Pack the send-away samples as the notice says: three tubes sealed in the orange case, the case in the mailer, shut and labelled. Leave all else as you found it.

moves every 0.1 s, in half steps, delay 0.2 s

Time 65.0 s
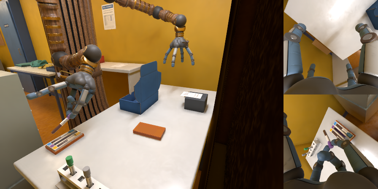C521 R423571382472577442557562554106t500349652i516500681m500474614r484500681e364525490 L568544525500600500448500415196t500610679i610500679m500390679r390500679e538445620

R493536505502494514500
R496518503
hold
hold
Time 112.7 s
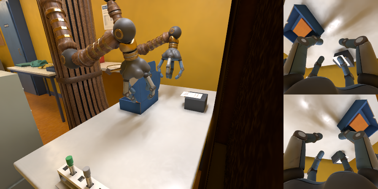C521 R496559409516595526563470571080t500450679i549498678m500550679r450500679e403521450 L543559485484595473534531589080t500550679i549502679m500451679r451500679e474521565

R490500539i503506502 L461500494i503494501
R495500542i504511502 L461500490i504492501
R502500541i503512501 L462502486i503491501
R507500539 L467502481i502491501
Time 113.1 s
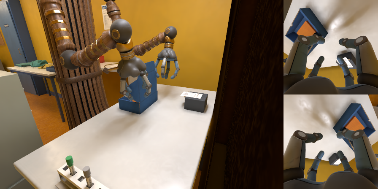C521 R492559416516595527563470572080t500450679i548492678m500550679r450500679e399523454 L536559486484595473535531589080t500550679i548508678m500451679r451500679e468523566

R510500538i501508500 L469500476i502490501
R512500535499502497500i500506500 L473500473i501491500
R506500528496502494500 L475500479499498497500i500493500
R493498519493502488500i499503500 L478498489495498491500i499495500
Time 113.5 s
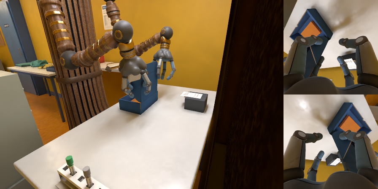C521 R493560424516595527563470571080t500450679i551501679m500550679r450500679e397524457 L529560482484595473534531589080t500550679i552500679m500451679r451500679e465524566

R484498514489500481500 L479498498491500487500i499497500
R480498513489500481500i499501500 L479496505489500486500
R480500513489500481500i499500500 L482498509488498483500i498499500
R483504512487502480500 L484502510489498481500i498499499
